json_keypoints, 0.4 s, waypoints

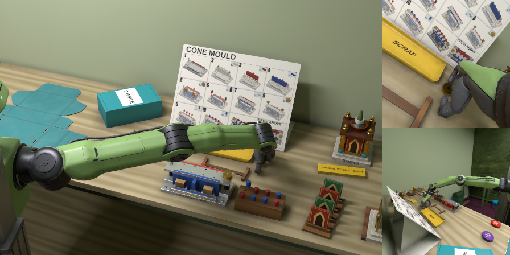R 418 -744 -1, 0 0 -100, 97 -24 0, 26, tips 16 18 107, 16 75 108, 6 44 74, -10 40 66. Base. Camera -1065 -649 1180, 82 7 -57, 10 -100 1
{"arm": {"points": [417.2, -744.9, 119.1, 395.3, -739.0, -0.9, 440.0, -749.9, -0.8], "thumb": [16.5, 18.4, 107.0], "index": [16.4, 75.1, 107.8], "middle": [6.1, 43.6, 74.1], "ring": [-9.9, 40.4, 66.3]}, "base": [0.0, 0.0, 0.000]}

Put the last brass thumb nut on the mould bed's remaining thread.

{"arm": {"points": [417.2, -745.1, 119.0, 399.7, -740.2, -1.1, 435.5, -748.9, -1.0], "thumb": [16.5, 23.4, 106.0], "index": [16.7, 66.3, 107.8], "middle": [6.1, 43.7, 74.2], "ring": [-9.9, 40.3, 66.7]}}
